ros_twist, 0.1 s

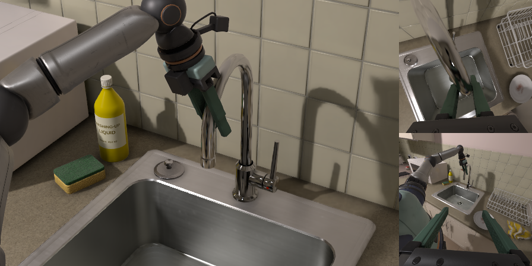R 249 -92 1319, 29 87 -40, 95 -31 2, 80. L 456 565 1184, 34 -4 -94, 46 -86 20, 23. Camera 187 -329 1779, 22 81 -55, 96 -27 -2

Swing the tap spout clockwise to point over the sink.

right_twist: {linear: {x: 0.000, y: 0.000, z: 0.000}, angular: {x: 0.00, y: 0.00, z: 0.00}}
right_gripper: {position: 0.080}
left_twist: {linear: {x: -0.052, y: 0.044, z: 0.000}, angular: {x: 0.01, y: 0.00, z: -0.43}}
left_gripper: {position: 0.000}
